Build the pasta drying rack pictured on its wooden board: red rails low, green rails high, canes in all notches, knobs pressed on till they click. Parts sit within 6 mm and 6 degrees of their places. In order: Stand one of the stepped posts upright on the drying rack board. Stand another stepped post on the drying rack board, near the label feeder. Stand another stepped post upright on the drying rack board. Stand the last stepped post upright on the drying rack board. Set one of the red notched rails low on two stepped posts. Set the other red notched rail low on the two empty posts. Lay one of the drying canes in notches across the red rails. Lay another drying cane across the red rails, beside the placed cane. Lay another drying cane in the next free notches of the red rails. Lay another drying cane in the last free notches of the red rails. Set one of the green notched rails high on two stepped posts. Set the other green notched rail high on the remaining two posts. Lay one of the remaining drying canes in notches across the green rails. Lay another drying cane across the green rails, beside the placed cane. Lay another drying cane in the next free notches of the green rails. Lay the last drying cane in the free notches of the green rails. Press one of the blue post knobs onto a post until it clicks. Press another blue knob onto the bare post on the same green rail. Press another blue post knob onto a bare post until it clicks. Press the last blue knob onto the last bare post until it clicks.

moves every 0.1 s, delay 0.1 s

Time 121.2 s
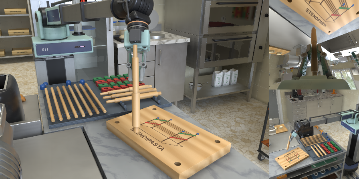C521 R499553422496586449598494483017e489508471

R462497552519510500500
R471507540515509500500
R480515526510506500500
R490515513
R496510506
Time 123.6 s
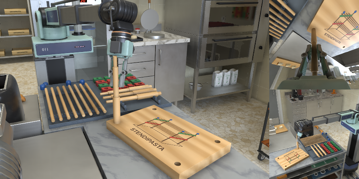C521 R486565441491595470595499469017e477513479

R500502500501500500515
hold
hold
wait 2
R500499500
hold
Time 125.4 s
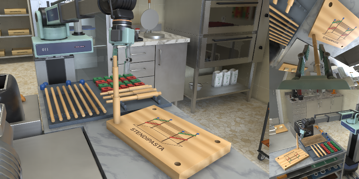C521 R488558452498598478590492457032e476506486

R507523537511519488500
R507522537511519488500
R507522537512519489500
R507524537513518489500
R507525537513518490500
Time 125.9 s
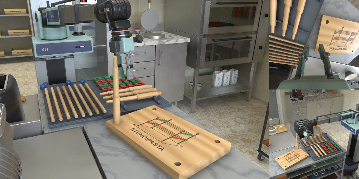C521 R491567467511599491573486434032e471514493

R507524536514518490500
R507523536514518491500
R507522535515518492500
R507522534514517493500
R506525528512514494500
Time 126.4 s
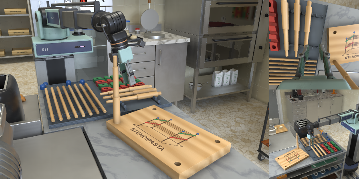C521 R494578482525597506552492415032e467524500

R504527520508510496500
R502521510505505498500
R501512505
hold
hold
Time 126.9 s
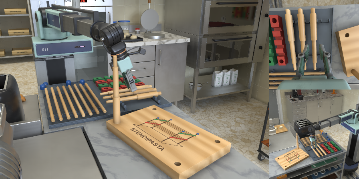C521 R496587490531594513539500408032e464533504

hold
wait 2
R499510499500501499500
R499521499
R499528499
R500528500
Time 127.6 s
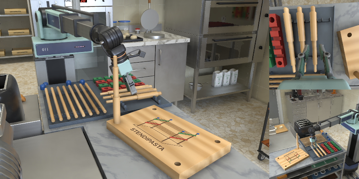C521 R496590490532594513539500408032e464535503

R500524500
R500519500
R500513500
hold
hold
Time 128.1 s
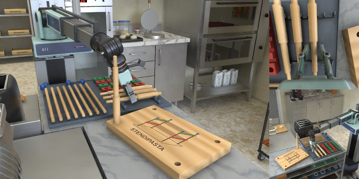C521 R496599490532594513539500408032e464544503

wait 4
R499500500500500500468
hold
hold
R500500500
hold
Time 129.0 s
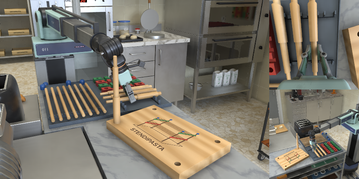C521 R496599490532594513539500408017e464544503

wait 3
R500485500
R501469499499500500500
R503454496498499500500
R506450490495497501500
R512455478490494501500
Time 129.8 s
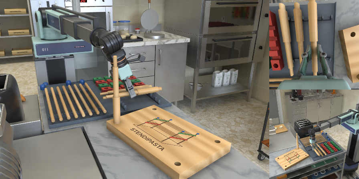C521 R496592490532594513539499408016e464537504

R518464467484492502500
R522474459480490502500
R524481455478489503500
R523484454478488504500
R522483454478488504500
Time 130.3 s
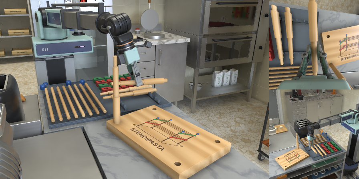C521 R503577477529596496549482415016e472524500

R520481454479487504500
R519478454479487505500
R517477453479487506500
R516476453479488506500
R514477453479488507500
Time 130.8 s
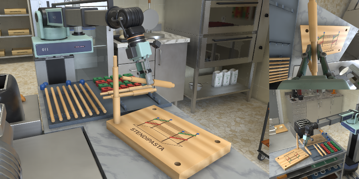C521 R511569458525593472565463434016e482518494

R513478452479488508500
R512482452479489510500
R511485451479490510500
R510489451479491511500
R509491451479491512500
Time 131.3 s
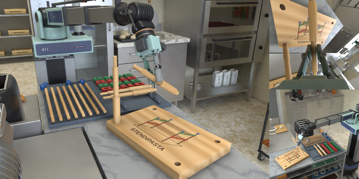C521 R517561438521584450579456458016e490515486

R509493451480492513500
R509495451480493514500
R509495451481494515500
R510495452481494515500
R510494452481494516500
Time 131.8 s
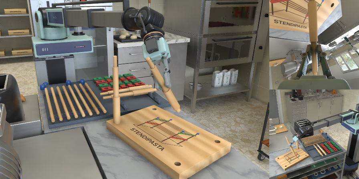C521 R520558417513570429591463480016e498520477

R510493452481494516500
R510494451481495517500
R510494452482495517500
R511498453482496517500
R510502456484496516500
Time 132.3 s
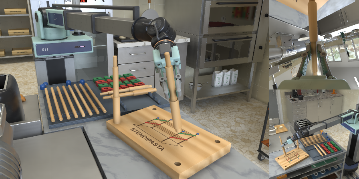C521 R524555397505551414598483495016e506527466

R508513464487497513500
R506521474491498509500
R503518486494499505500
hold
hold
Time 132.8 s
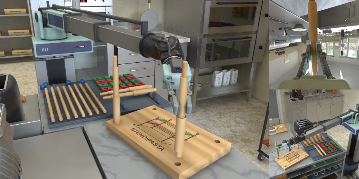C521 R528560383501536407600500501016e512539456

hold
hold
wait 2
R500506500
R499512500
R499516500
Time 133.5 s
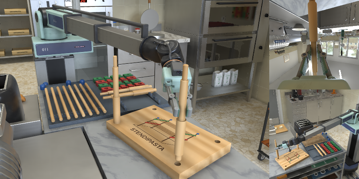C521 R528561383501535406600500501016e512540456

R500517500
R500517500
R500516500
R500511500
hold
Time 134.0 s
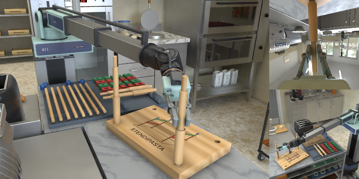C521 R528568383501535406600500501016e512547456

R500501500501500499500
hold
hold
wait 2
R500501500500500500516
hold
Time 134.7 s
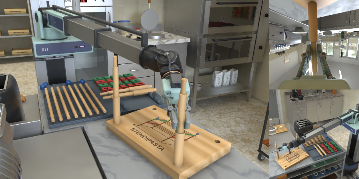C521 R527569383501535406600500501016e512548456

hold
hold
hold
hold
hold
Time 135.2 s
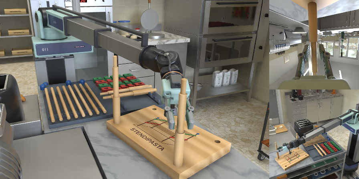C521 R527569383501535406600500501032e512548456

hold
R500495513
R500490525
R499485534501500499500
R498483535502501498500
R495486540506501494500
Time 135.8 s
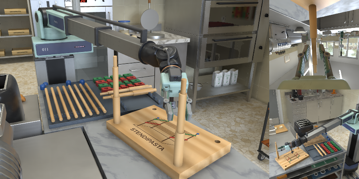C521 R527566390501535406600499501032e511545462

R492491547511502490500
R488497551515503486500
R486502549517503484500
R486508546518504483500
R486510544518505483500
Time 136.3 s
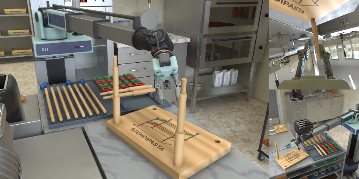C521 R523564409505550414598483496032e506536477

R486510544519505484500
R486509544519506484500
R485509545519506485500
R485508546519507485500
R485507546519507486500
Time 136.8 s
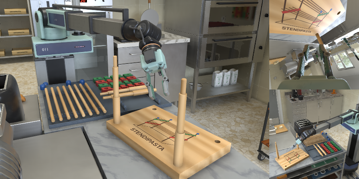C521 R517568428513569429591464481032e496529487

R486506546520507486500
R486506546520508487500
R486507546520508487500
R485508546520508488500
R485509545521508488500
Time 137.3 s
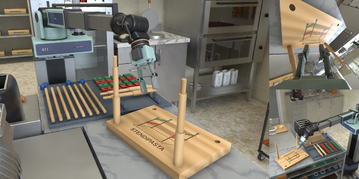C521 R511570447521583448580455460032e485524495

R484509544521509489500
R484509543521509489500
R484509542521509490500
R484509542521509490500
R484508542522509491500
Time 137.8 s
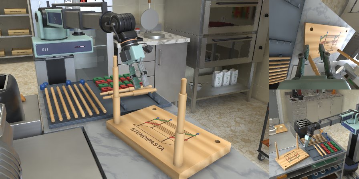C521 R505574465530591471566458438032e474523502

R484507542522510491500
R484506542522510492500
R484505542522510493500
R484505542523509494500
R484505542523509494500
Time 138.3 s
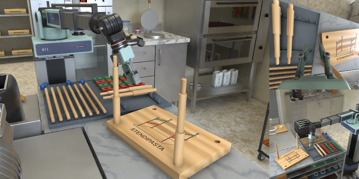C521 R498577483538592494552474418032e463525506

R484509542523509495500
R485513540521508496500
R488521533517506497500
R491526523513504498500
R495521512
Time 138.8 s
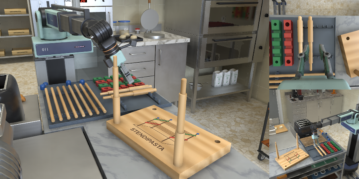C521 R492582499545588516541496409032e454531510

R498512505
R499504502501501500500
hold
hold
hold
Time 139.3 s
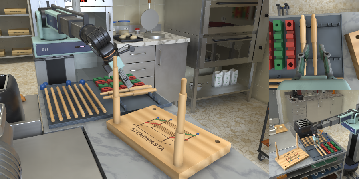C521 R491586501546587519539500408032e452536511

hold
R500510499
R500520499
R500528499
R500528500
R499524500
R499519500
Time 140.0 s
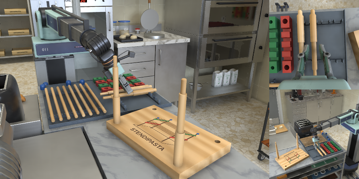C521 R491594501546587519539500408032e452543511

R500513500
hold
hold
hold
hold
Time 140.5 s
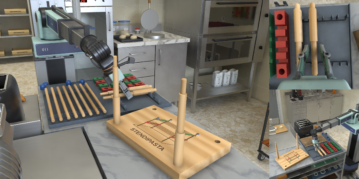C521 R491599501546587519539500408032e452547511

hold
hold
R500500500500500500468
hold
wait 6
R500485500
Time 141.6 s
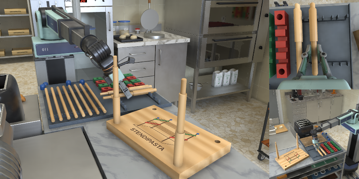C521 R491599501546587519539500408016e452547511

R500471499
R502456497498499500500
R505452493496498500500
R513456484490495501500
R520464475485493501500
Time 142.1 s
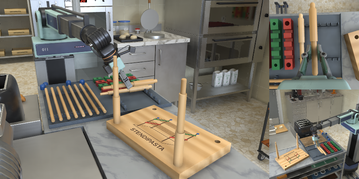C521 R492586499545587518540498408016e453537511

R526474468481490502500
R528480465480489503500
R529484464479489504500
R528485464479489504500
R529485464479488504500
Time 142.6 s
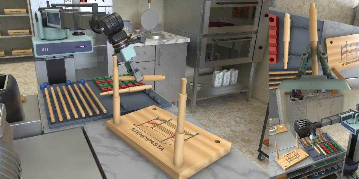C521 R503575486540591500553476418016e464525507

R528483465479488504500
R528480464480488505500
R528478465480488505500
R529478464480488506500
R529478464480488506500
